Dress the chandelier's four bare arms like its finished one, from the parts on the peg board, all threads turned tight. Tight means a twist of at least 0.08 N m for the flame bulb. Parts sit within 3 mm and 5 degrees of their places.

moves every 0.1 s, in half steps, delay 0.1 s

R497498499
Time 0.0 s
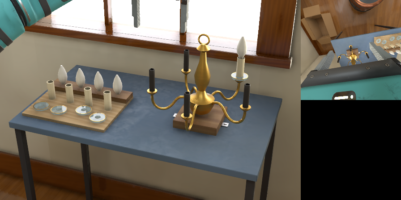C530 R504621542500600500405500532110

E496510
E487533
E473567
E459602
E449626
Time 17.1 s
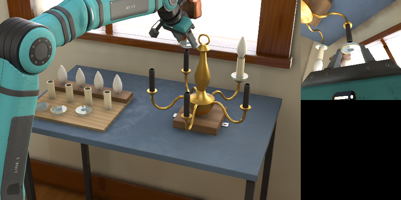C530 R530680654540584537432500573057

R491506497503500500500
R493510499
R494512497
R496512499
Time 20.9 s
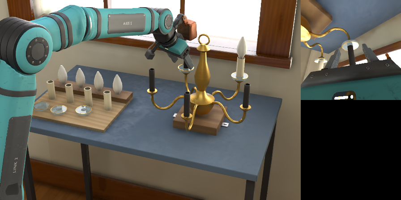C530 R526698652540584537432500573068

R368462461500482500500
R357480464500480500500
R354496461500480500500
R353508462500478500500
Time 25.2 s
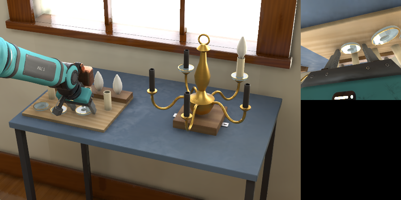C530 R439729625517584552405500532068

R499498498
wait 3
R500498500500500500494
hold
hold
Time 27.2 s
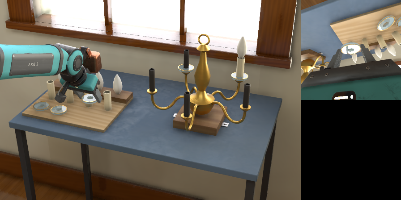C530 R449706606521583551408500539057

R590432396499516498500
R597434401499516498500
R602436405500516500500
R608436412500516500500
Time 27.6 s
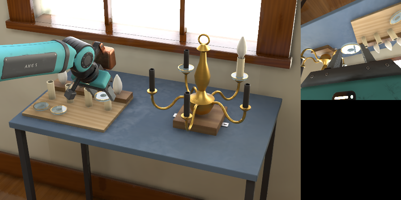C530 R460697592525583549411500545057

R615440419499516498500
R622442428497518499500
R629446434497518499500
R635448444499518498500
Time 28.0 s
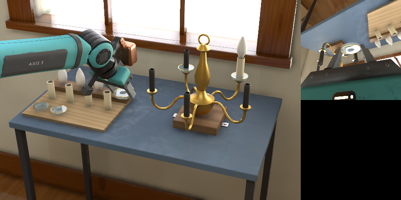C530 R479686577529583547415500553057

R638452451499518498500
R643458464499516498500
R647462474499516498500
R650466486500516500500
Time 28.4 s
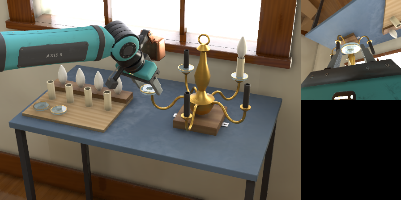C530 R500679570533584544421500561057

R650470496500518500500
R649474507502518499500
R648480517500516497500
R646486529500516497500
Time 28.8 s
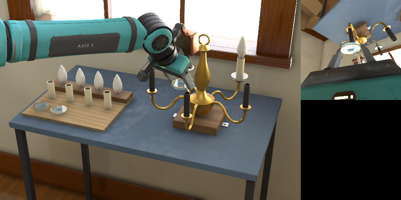C530 R523674568536584540426499568057

R643490537499514499500
R640494547500514500500
R637500554501514499500
R631508562501514499500
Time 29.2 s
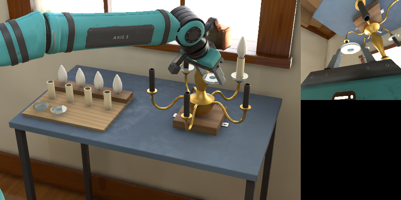C530 R546672574540584537432500573057

R623516567500512497500
R602524562500510497500
R579530552501508498500
R548530533
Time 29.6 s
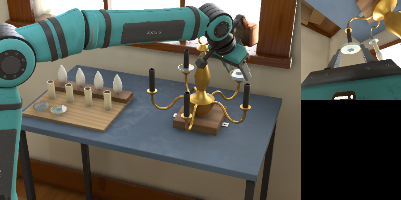C530 R566675583542584534437500578057

R522528517
R508520506
hold
R498502499
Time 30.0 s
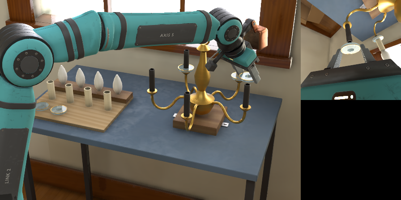C530 R572680588543584534439500579057

hold
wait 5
R496494499
hold
hold
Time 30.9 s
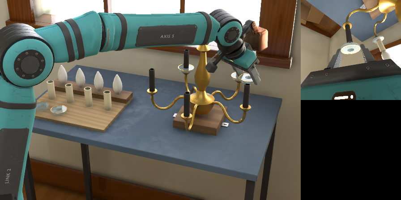C530 R572680588543584534439500579057

R496498499
R496502499
R496506499
R497508498
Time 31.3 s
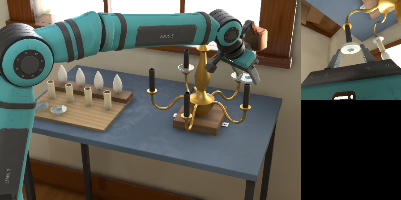C530 R572681588543584534439500579057

R497510498
R498512499
R498512499
R498512499
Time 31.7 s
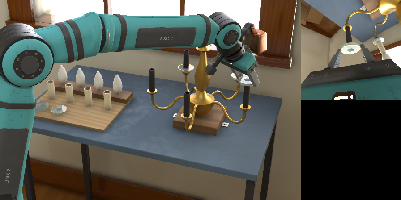C530 R572683588543584534439500579057

R497508498
R497504498
hold
hold
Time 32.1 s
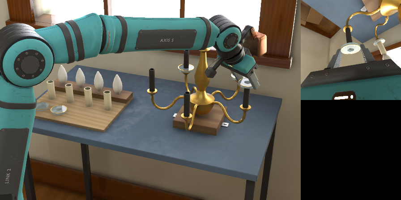C530 R572685588543584534439500579057

hold
R497514500
R497532500
R497556500
R498570499
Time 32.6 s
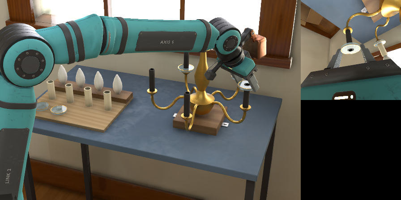C530 R572688588543584534439500579057

R497572498
R497568498
R497552498
R498538499
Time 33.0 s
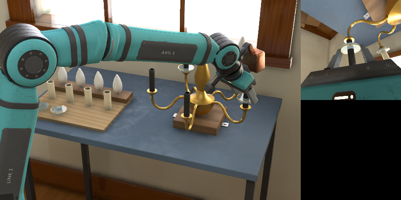C530 R572698588543583534439500579057

R498522499
hold
hold
hold
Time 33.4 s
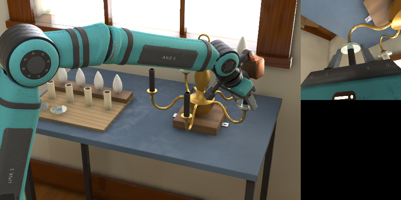C530 R572703588543584534439500579057

hold
R497496500500500500511
hold
hold
hold
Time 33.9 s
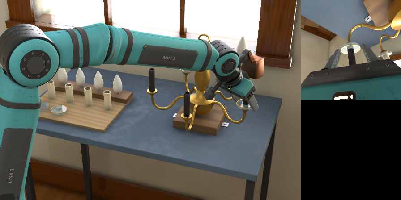C530 R572703588543584534439500579068

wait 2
R491482493
R481464485
R463440476500496500500
R444422474500492500500
R420412478500486500500
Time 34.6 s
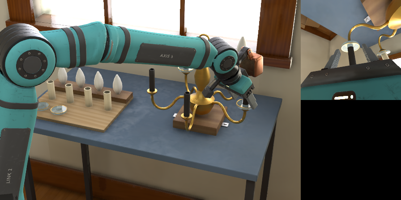C530 R570700587543584534438500579068

R398412487500480500500
R378424500500476500500
R366438510500474500500
R359454519500472500500
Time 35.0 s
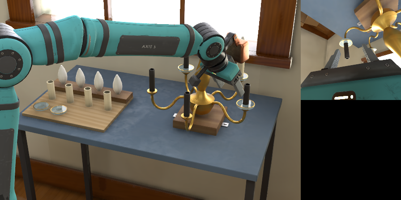C530 R559688584541584537433500574068

R357466524500472500500
R355476529500470500500
R352486530500470500500
R352492533500468500500
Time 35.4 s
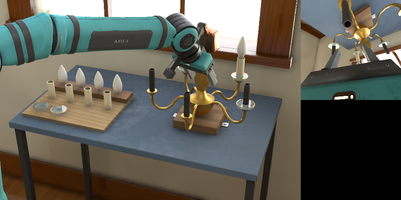C530 R535681588534584543422500562068

R350498532501468502500
R351504532499466503500
R349508533499466503500
R350512535500466500500
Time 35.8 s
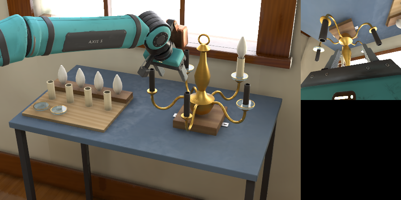C530 R512680593527584548412501548068

R351518533500466500500
R352522532500466500500
R353524531501466502500
R355528532501466502500
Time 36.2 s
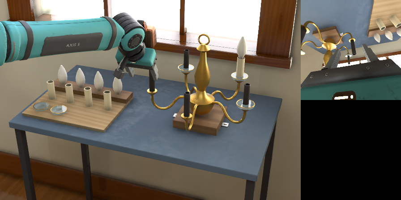C530 R489683598518584552405501532068

R355532531501466502500
R355536530500466502500
R357540529500468502500
R359544528500468502500
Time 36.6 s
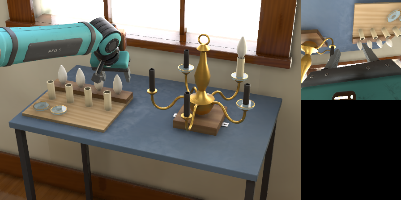C530 R467688603508584554401501514068

R360546528500470502500
R361552528500470500500
R365558530500470500500
R369566531500472502500
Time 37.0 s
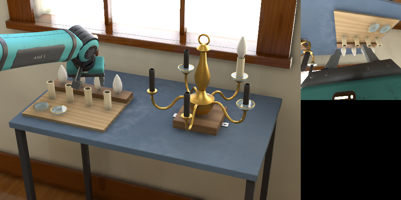C530 R448694607500584554400501500068

R376572535500472502500
R390580539500476502500
R410584542500478502500
R436576540500484502500
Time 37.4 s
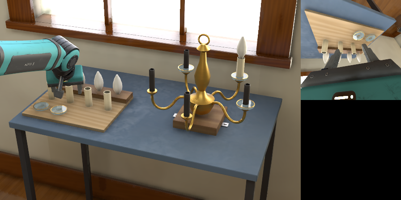C530 R426706613492584553401501483068

R463560533
R483538521
hold
hold
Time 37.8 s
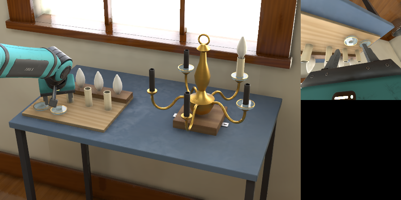C530 R418716618488584552403500477068

R500500500
hold
hold
hold
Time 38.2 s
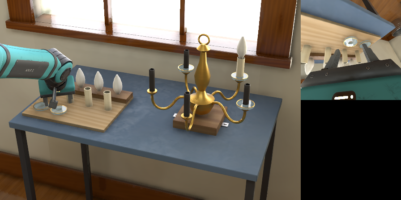C530 R418717619487584553403500476068

hold
hold
R500498498
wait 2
R498514508
R496530517
R493548529
R491556535
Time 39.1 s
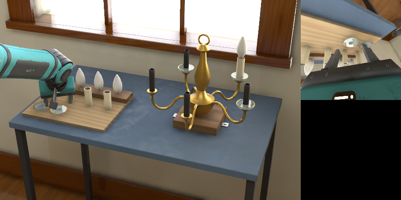C530 R418719620487584552403500476068

R490552531
R492542525
R494524515
hold
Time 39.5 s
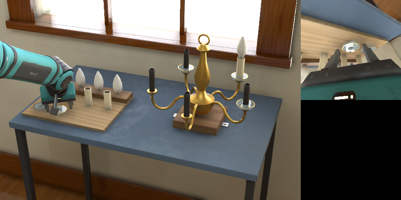C530 R416728625487584552403500476068

hold
R500498498500498500484
R500498498
hold
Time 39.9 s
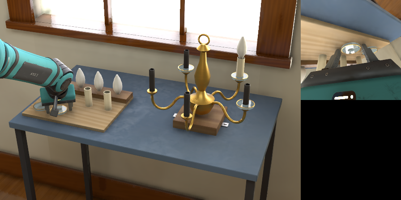C530 R416729626487584552403500476066

hold
R499498498500500498495
hold
hold
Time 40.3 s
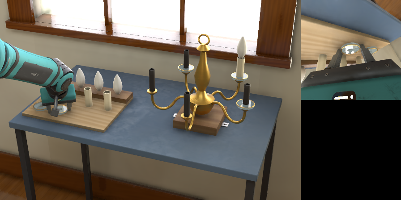C530 R416729626487584552403500476056

hold
R500498500
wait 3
R500480498
R502460499500502500500
R511428497502508500500
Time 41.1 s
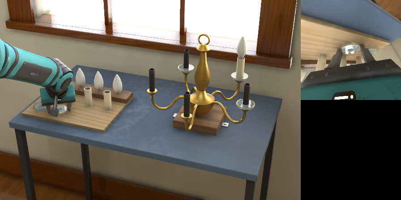C530 R416729626487584552403501476056

R524404496502516500500
R549388493502526500500
R574384491500532500500
R598388487500538500500
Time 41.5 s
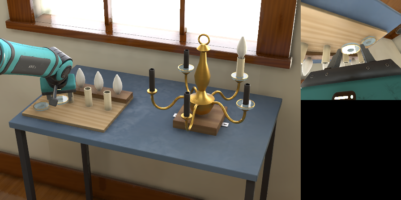C530 R419717626490584554402500482056

R613394487500540500500
R624404485500544500500
R631412484500546500500
R636420483500548498500
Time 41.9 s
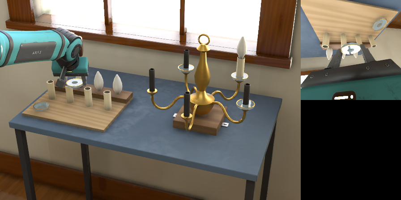C530 R435700624501584554400500502056

R639426482500548498500
R641430481500546498500
R643436479500546498500
R646442480499546498500
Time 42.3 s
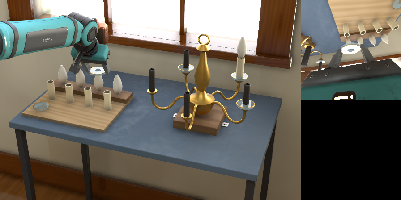C530 R456688622514584552404499527056

R647448479499544498500
R649454479499542498500
R646462480499538498500
R630478482499532498500
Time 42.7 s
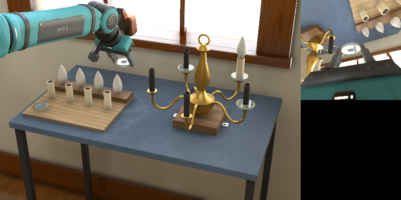C530 R476681619525584548411499546056

R606492485499526498500
R568510489
R537520493502510499500
R513520497
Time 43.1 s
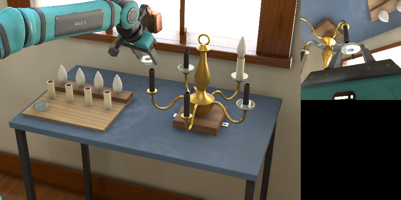C530 R496677617532584543421500561056

hold
hold
hold
R499498498
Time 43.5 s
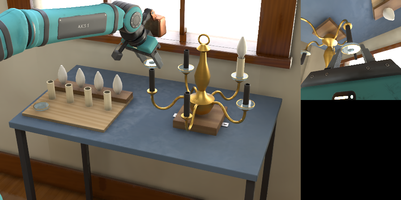C530 R499681616534584542422500563056

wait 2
R499498498
R497502500502500499500
R497506500
R497510500
R497510500
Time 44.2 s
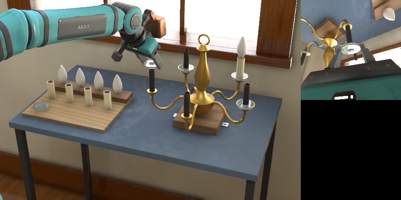C530 R499681616534584542422500563056

R499512498
R499512498
R499514498
R499510498
